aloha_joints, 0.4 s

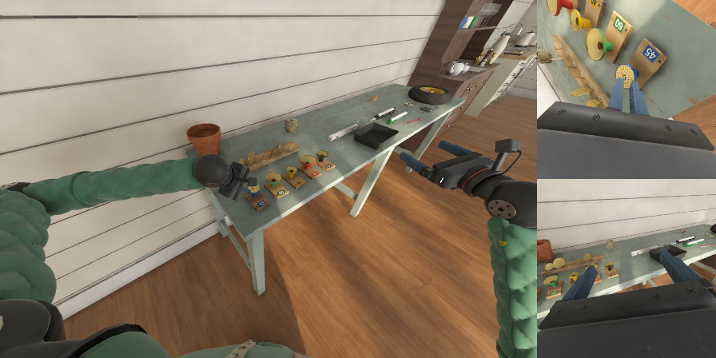R joints 4 35 17 143 -132 57 -3, 629 -353 264, 93 35 -7, 36 -92 18, 110. L joints 59 60 -68 142 -134 75 -34, 593 158 81, 55 -28 -79, -72 32 -61, 12. Torso joints 600. Camera 141 13 546, 73 11 -67, 15 -99 0
[1.027, 1.043, -1.191, 2.476, -2.341, 1.301, -0.600, 0.11, 0.075, 0.614, 0.293, 2.489, -2.310, 0.993, -0.055, 1.00, 0.600]

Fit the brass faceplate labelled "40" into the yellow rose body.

[1.023, 0.971, -1.100, 2.407, -2.345, 1.363, -0.229, 0.20, 0.078, 0.615, 0.292, 2.488, -2.310, 0.995, -0.053, 1.00, 0.599]
